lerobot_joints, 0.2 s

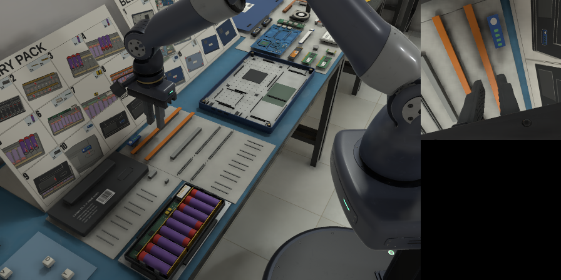R joints 20 56 66 0 58 -77, 579 -190 42, 0 1 -100, 84 -55 -1, 20. Torso joints 515. Camera 464 591 687, -2 -74 -68, -100 4 -1
{"j1.pos": 20.2, "j2.pos": 56.5, "j3.pos": 66.3, "j4.pos": 0.3, "j5.pos": 57.5, "j6.pos": -77.2, "grip.pos": 18, "t1.pos": 514.6}

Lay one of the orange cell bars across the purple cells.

{"j1.pos": 20.5, "j2.pos": 57.7, "j3.pos": 66.6, "j4.pos": 0.2, "j5.pos": 55.9, "j6.pos": -77.5, "grip.pos": 18, "t1.pos": 514.6}
